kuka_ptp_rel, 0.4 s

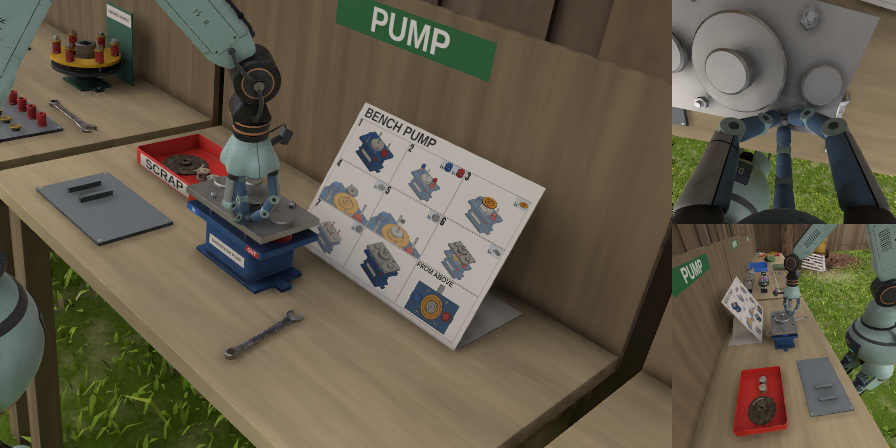R joints 21 14 117 10 41 80, 399 -134 142, 7 5 -100, -31 -95 -7, 11, tips 0 -13 147, 12 7 147, -12 6 146. Torso joints 287. Base. Camera -324 -1022 758, 64 60 -48, 73 -68 12

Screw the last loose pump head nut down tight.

PTP_REL {A1 0.02, A2 0.14, A3 -0.16, A4 -0.03, A5 0.23, A6 9.64}
GRIP(0.0)
SET_thumb({thumb_x 0.0, thumb_y 4.4, thumb_z -2.7})
SET_index({index_x -4.8, index_y -2.4, index_z -3.9})
SET_middle({middle_x 4.8, middle_y -3.1, middle_z -3.7})
